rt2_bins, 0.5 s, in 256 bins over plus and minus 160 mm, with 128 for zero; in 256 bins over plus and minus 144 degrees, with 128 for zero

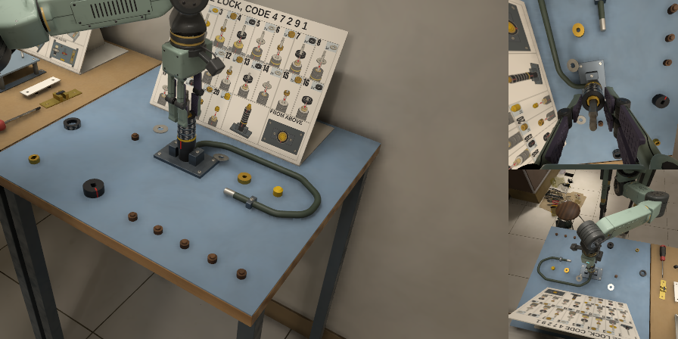R 796 -98 126, 0 0 -100, -99 14 0, 36. Base. Camera 80 -643 679, 70 37 -61, 52 -85 8

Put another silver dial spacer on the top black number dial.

0 128 128 132 128 128 128 154 128 128 128
